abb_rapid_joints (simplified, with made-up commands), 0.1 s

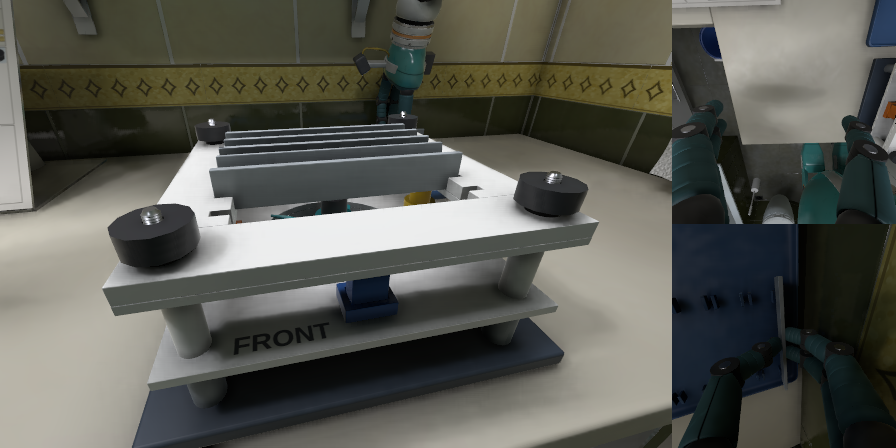R joints 101 43 -58 54 68 -75 27, 745 -194 771, 32 2 -95, 95 8 32, 0, tips 0 -10 145, 12 7 146, -12 7 146. L joints 74 82 -18 131 -77 110 -21, 382 269 904, 0 0 -100, 0 -100 0, 126, tips 0 75 145, 12 -74 147, -12 -74 147. Torso joints 350. Base. Head -8 29. Camera 181 -13 897, 86 -12 -49, -14 -99 0
T_ROB_R: MoveAbsJ [101.2,43.0,-58.3,53.6,67.7,-75.0,27.1], v10, fine, tool0;
T_ROB_R: g_MoveTo 0.0;
T_ROB_R: Set_thumb [0.0,-9.6,144.7];
T_ROB_R: Set_index [11.5,7.2,146.0];
T_ROB_R: Set_middle [-11.5,6.9,146.4];
T_ROB_L: MoveAbsJ [74.4,81.8,-18.3,131.0,-76.7,110.1,-21.3], v10, fine, tool0;
T_ROB_L: g_MoveTo 126.1;
T_ROB_L: Set_thumb [0.0,75.1,145.4];
T_ROB_L: Set_index [11.5,-74.1,146.5];
T_ROB_L: Set_middle [-11.5,-74.1,146.5];
Set_torso [350.3];
Set_base [0.0,0.0,0.0];
Set_head [-7.9,29.3];

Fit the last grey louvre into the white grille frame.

T_ROB_R: MoveAbsJ [101.8,43.4,-58.0,54.1,67.9,-76.0,27.2], v80, fine, tool0;
T_ROB_R: Set_thumb [0.0,-0.5,140.5];
T_ROB_R: Set_index [11.5,0.2,143.4];
T_ROB_R: Set_middle [-11.5,-0.1,143.1];
